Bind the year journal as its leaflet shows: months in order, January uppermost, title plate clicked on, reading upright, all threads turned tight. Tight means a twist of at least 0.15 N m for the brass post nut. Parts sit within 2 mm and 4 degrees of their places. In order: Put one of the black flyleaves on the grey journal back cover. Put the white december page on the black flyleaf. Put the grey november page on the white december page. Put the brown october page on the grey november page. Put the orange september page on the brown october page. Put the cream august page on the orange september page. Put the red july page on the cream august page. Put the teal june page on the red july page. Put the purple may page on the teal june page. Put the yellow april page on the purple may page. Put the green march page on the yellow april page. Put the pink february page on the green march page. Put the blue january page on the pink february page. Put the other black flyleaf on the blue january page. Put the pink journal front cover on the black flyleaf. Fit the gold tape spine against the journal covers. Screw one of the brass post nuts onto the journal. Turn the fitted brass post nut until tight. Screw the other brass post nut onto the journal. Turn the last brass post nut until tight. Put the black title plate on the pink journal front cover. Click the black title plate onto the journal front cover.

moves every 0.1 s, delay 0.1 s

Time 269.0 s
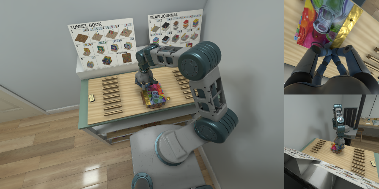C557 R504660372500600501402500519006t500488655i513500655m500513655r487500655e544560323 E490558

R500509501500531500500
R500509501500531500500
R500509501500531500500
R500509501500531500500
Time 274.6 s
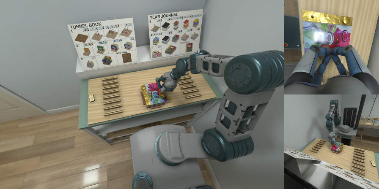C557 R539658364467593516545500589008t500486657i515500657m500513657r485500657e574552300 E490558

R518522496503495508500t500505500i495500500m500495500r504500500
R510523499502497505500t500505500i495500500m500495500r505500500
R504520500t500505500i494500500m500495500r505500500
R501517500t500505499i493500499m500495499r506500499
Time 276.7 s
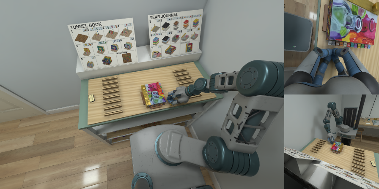C557 R551672350457588519539500592000t500491659i511500659m500510659r488500659e581556299 E490558

R499490502i489500495m500489495r510500496e498498492
R499484503t500508496i488500494m500488494r511500495
R500483501t500509496i486500493m500487493r512500494
R500486501t500510495i485500492m500486492r514500493
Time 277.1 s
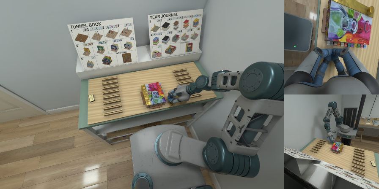C557 R551666351457588519539500592000t500491659i511500659m500509659r488500659e581554295 E490558

R500492500t500511494i484500491m500484491r515500492
Rt500511494i483500491m500483491r516500491
Rt500506497i491500496m500491496r508500496
Rt500505497m500492496r507500496
R499499501500499499500i492500495
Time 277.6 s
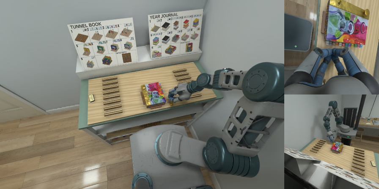C557 R551664351457588518539500592000t500491659i512500660m500509660r488500659e580553294 E490558

R496493505499494497500t500499498i498500497m500499497r501500497
R495487507498488495500t500488499i510500498m500511498r491500498
R500486505498483492500t500481500i517500499m500519499r484500499
R506489498498479489500t500483500i516500499m500518499r484500500
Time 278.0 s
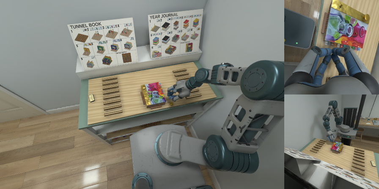C557 R550660352461592510524500597017t500481658i518500658m500517658r482500657e579552295 E490558

R511495491499475487500
R513502487500473486500r495500500
R508509486501472486500
R500514488502473485500i499500500m500500501
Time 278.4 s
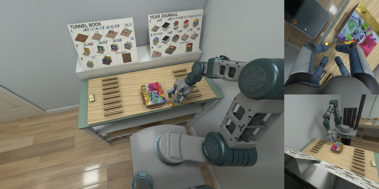C557 R555660348478597498485498599039t500471658i529500657m500529657r471500658e575550295 E490558

R494517491503474486500i499500500m500499500r501500500
R491518493503476488500
R493518495503481490500e483504505
R495516497503485492500
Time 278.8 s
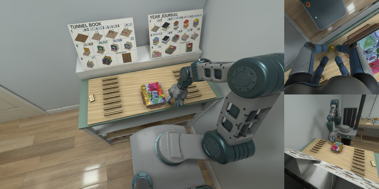C557 R552668344496600498452500588038t500471658i528500657m500528658r472500658e568551298 E490558

R498509498502492496500
hold
hold
hold
